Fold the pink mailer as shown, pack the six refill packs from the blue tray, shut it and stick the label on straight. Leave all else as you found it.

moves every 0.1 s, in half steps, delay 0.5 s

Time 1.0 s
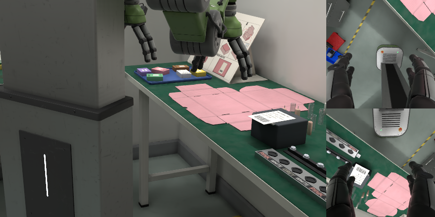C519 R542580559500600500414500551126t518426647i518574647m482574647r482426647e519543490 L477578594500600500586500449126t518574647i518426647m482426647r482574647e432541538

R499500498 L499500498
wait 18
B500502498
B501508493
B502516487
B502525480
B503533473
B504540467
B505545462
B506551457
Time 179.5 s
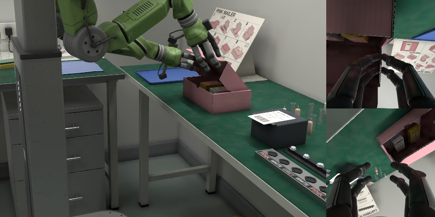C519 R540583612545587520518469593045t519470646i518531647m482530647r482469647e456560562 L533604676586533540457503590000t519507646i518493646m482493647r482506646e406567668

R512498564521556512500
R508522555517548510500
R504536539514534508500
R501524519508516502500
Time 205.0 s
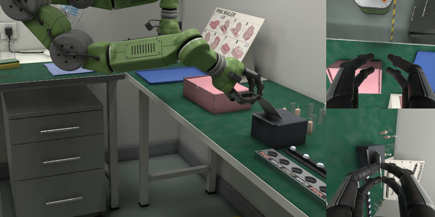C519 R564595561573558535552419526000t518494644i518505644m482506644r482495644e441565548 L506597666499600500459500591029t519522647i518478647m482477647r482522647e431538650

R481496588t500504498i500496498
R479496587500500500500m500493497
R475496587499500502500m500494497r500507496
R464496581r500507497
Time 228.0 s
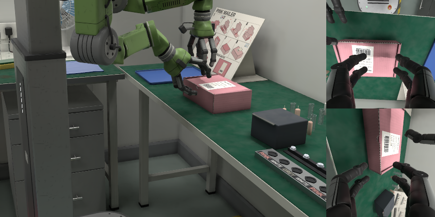C519 R534605624565569530563428528069t518457647i518542647m482542647r482458647e454559538 L535597667503600500459501591077t518547647i518454647m482454647r482546647e456543661

R519480495t500483500i500518500m500518500r500482500 L486486531t500504499m500497500
Rt500482499i500518499m500518499r500482499 L494496506t500502499
Rt500490500i500513499m500513499r500487499
Rt500495500 Lt500499500
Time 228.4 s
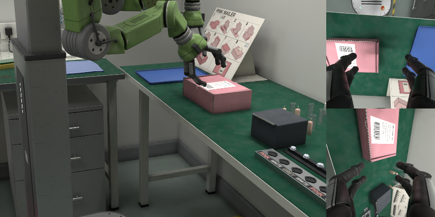C519 R543595618554580525573440533080t518452647i518547647m482547647r482453647e456562554 L526590685503600500459501591123t518570647i518431647m482431647r482569647e452544665

Rt500497500
Rt500498500
L500500500
L500500500
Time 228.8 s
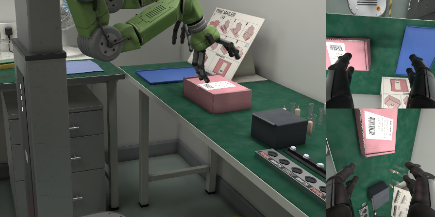C519 R547591617548585522577447535125t518429647i518570647m482570647r482430647e459562558 L524588692502600501459500591126t518575646i518425647m482426646r482574646e452544666

hold
hold
hold
hold
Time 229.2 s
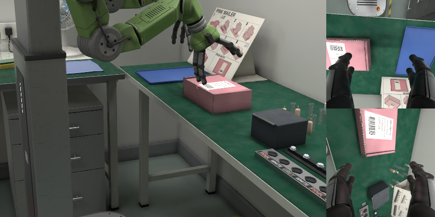C519 R547591617548585522577447535126t518425647i518574646m482574646r482426646e459562558 L524588691502600501459500591126t518574646i518426647m482426646r482574646e452544666

hold
hold
hold
hold
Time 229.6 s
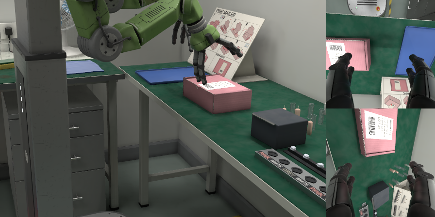C519 R547591617548585522577447535126t518425647i518574646m482574646r482426646e459562558 L524588691502600501459500591126t518574646i518426647m482426646r482574646e452544666

hold
hold
hold
hold
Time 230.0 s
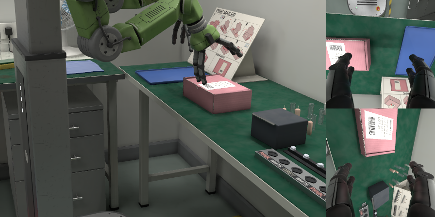C519 R547591617548585522577447535126t518425647i518574646m482574646r482426646e459562558 L524588691502600501459500591126t518574646i518426647m482426646r482574646e452544666

done
